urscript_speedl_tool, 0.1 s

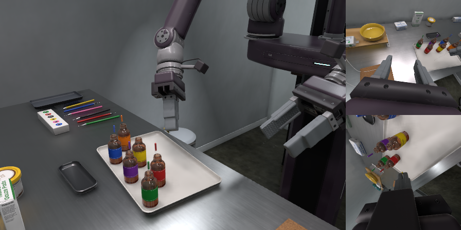R -6 296 617, 2 79 -61, 33 57 75, 3. L 180 226 422, -78 59 -23, -26 3 97, 60. Camera 1252, 0 40 92, 100 1 0

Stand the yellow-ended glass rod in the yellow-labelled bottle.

speedl(in_tool([0.027, -0.043, -0.057, 0.02, 0.31, -0.56]), a=5) # right
rq_move(255) # right
speedl(in_tool([0.000, 0.000, 0.000, 0.00, 0.00, 0.00]), a=5) # left
rq_move(93) # left
